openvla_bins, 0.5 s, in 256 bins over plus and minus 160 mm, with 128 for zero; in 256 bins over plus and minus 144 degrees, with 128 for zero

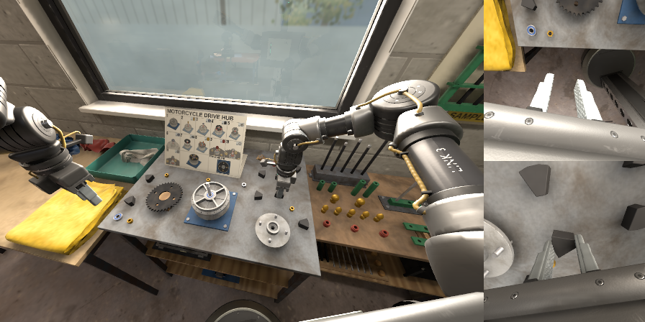R 161 129 686, 0 74 68, 23 -66 71, 32. L -405 98 430, 0 74 68, 93 26 -28, 33. Base. Head -7 43. Camera 614, 0 -74 -68

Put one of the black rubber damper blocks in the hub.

81 151 64 128 131 131 0 128 128 128 128 128 128 76 128 128 128 128 128
